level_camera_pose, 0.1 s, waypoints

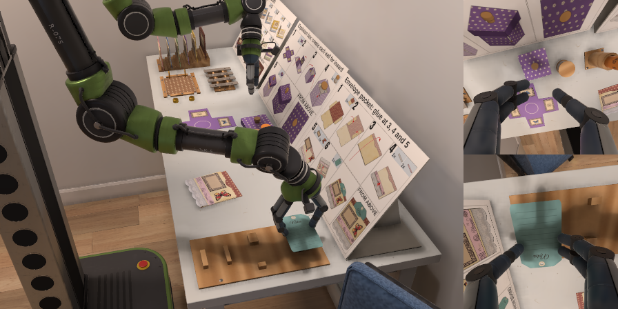R 136 768 806, 0 100 0, -98 0 -21, 53, tips 0 -35 145, 12 35 147, -12 35 147. L 46 664 1320, 1 100 0, -10 0 -100, 36, tips 0 27 145, 12 -26 146, -12 -26 147. Base. Camera 1609, -1 57 82, 100 3 0
R534692451500600500402500479053t500500500i500500500m500500500 L511666580501600500490500400036t500500500i500500500m500500500 B500500500

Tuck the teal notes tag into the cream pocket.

R533688455499599483409493460038t500503500i500498500m500497500 L512666580501600500490500401036t500501500
